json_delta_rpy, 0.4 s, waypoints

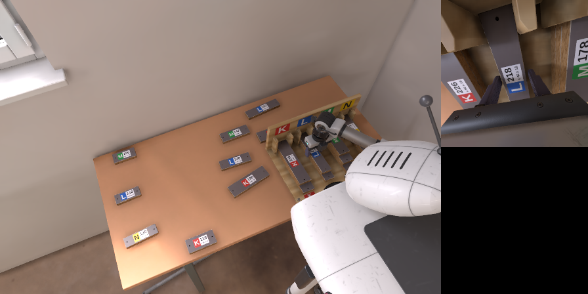R 594 -195 46, 0 0 -100, 0 -100 0, 56. Base. Camera 11 432 1322, 51 -17 -84, -38 -93 -5

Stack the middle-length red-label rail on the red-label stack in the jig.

{"arm": {"position": {"x": -0.3, "y": 0.8, "z": 0.3}, "grip": 0.55}, "base": {"forward": -0.6, "left": 0.2, "turn_left": 0.0}}
